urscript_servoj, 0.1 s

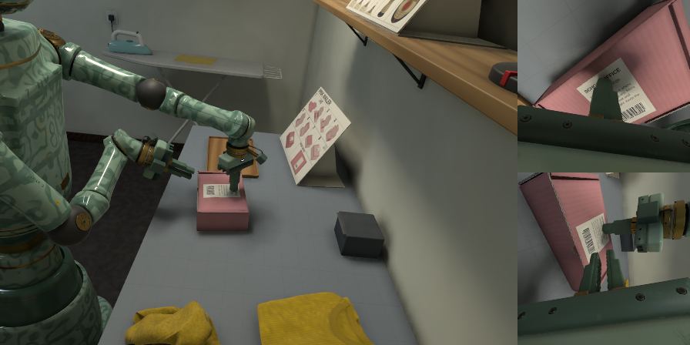R joints 36 -2 -73 99 -1 -106 13, 476 74 132, 91 1 -40, 40 1 91, 10. L joints 77 -1 -66 33 92 -104 15, 617 78 83, 0 0 -100, -76 -65 0, 0. Torso joints 339. Base. Camera 501 -882 695, 17 85 -49, 99 -13 11
servoj([0.6334, -0.0310, -1.2682, 1.7302, -0.0225, -1.8563, 0.2268]) # right
rq_move(232) # right
servoj([1.3449, -0.0251, -1.1477, 0.5847, 1.5993, -1.8223, 0.2610]) # left
rq_move(255) # left
set_torso([0.339])
set_base([0.000, 0.000, 0.0000])

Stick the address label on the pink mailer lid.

servoj([0.6331, -0.0312, -1.2686, 1.7313, -0.0233, -1.8573, 0.2269]) # right
servoj([1.3226, 0.0458, -1.1426, 0.7636, 1.6411, -1.9078, 0.3872]) # left
set_base([0.000, 0.000, 0.0001])
